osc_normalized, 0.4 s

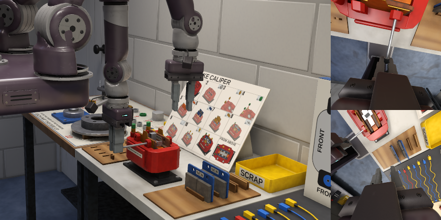R 393 -190 256, -1 0 -100, 94 -34 -1, 28. L 271 -46 111, 0 0 -100, 0 -100 0, 13. Base. Camera -314 -1185 557, 53 81 -25, 84 -54 4

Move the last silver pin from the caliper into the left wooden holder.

[0.000, 0.000, 0.000, 0.000, 0.000, 0.000, 0.41, -0.272, 0.163, 0.023, 0.000, 0.000, 0.000, 1.00, 0.000, 0.000, 0.000]
